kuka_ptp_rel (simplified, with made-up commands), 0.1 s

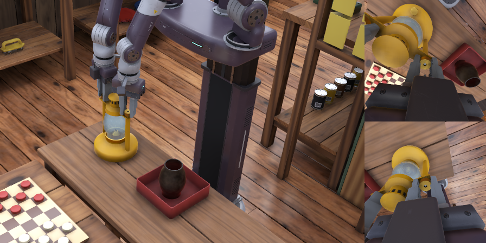R joints -18 38 29 89 0 23 29, 441 -65 996, 0 0 -100, -18 -98 0, 25. L joints -19 34 37 83 0 26 -136, 441 59 997, 0 0 -100, -43 90 0, 23. Torso joints 875. Base. Camera 1351 1140 1983, -60 -55 -58, -71 70 8

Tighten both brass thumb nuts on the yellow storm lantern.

R: PTP_REL {A1 0.25, A2 -0.12, A3 0.13, A4 0.08, A5 1.08, A6 -0.25, A7 8.97}
R: GRIP(0.0)
L: PTP_REL {A1 0.00, A2 0.01, A3 0.00, A4 0.01, A5 -0.08, A6 0.00, A7 -10.18}
L: GRIP(0.0)
